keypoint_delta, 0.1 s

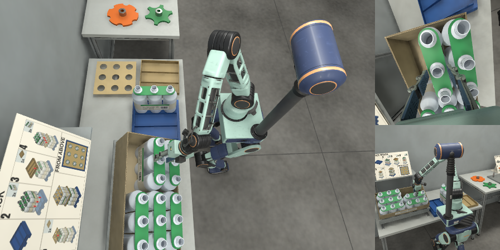R -25 1027 282, -50 87 -3, 87 50 5, 55. Base. Camera 1941, 8 91 41, 100 -9 0

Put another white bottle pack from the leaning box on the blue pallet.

R501500500533519502464480498 B500500500
